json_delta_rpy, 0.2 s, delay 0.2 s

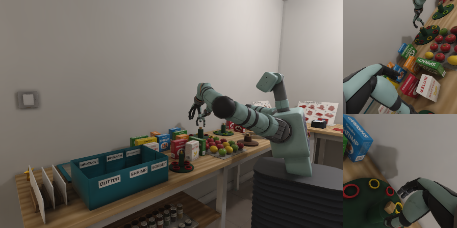R 742 -329 122, 0 0 -100, 99 -12 0, 55, tips 13 6 105, 18 73 106, 3 73 105. L 521 201 273, 0 0 -100, -87 50 -1, 81, tips 13 10 103, 18 -89 104, 3 -90 105. Base. Camera -22 1261 479, 55 -82 -15, -83 -56 1

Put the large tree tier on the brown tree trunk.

{"right": {"position": {"x": 0.0, "y": -0.2, "z": -20.3}, "grip": 0.64, "thumb": {"thumb_x": -0.1, "thumb_y": 2.4, "thumb_z": 0.0}, "index": {"index_x": 0.1, "index_y": -2.7, "index_z": 0.0}, "middle": {"middle_x": 0.0, "middle_y": -3.9, "middle_z": 0.1}}}
